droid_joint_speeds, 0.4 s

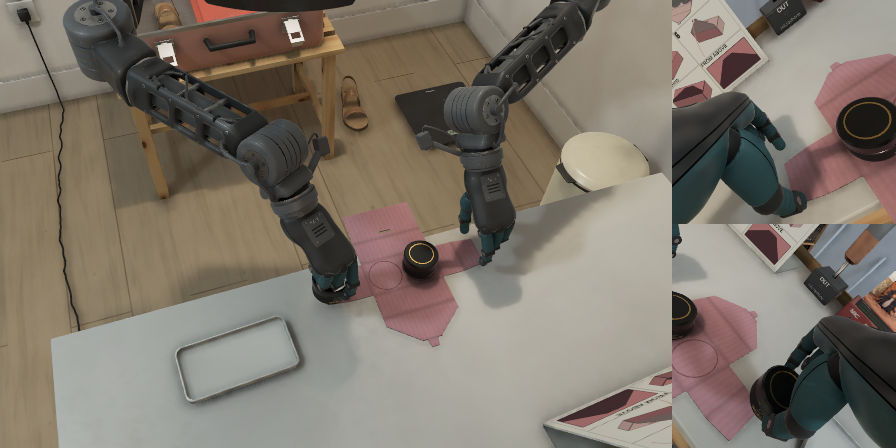R joints 89 5 -90 59 78 -53 18, 666 103 912, 1 0 -100, 77 64 0, 33, tips 15 14 124, 15 80 125, 6 45 64, -10 42 56. L joints 94 67 -103 111 52 -66 73, 571 338 873, 1 0 -100, -95 -32 -1, 34, tips 15 -13 125, 15 -81 125, 6 -43 74, -10 -40 66. Torso joints 248. Base. Camera 1182 97 1723, -61 1 -80, 0 100 1

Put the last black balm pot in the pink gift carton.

[0.00, -0.29, -0.05, -0.02, 0.05, 0.04, -0.03, 0.82, 0.000, 0.000, 0.000, 0.000, 0.000, 0.000, 0.000, 0.000, 0.000, 0.000, 0.000, 0.000, 0.01, 0.00, 0.00, 0.00, 0.01, -0.01, -0.01, 0.65, 0.000, 0.000, 0.000, 0.000, 0.000, 0.000, 0.000, 0.000, 0.000, 0.000, 0.000, 0.000, -0.005, 0.000, 0.000, 0.000]
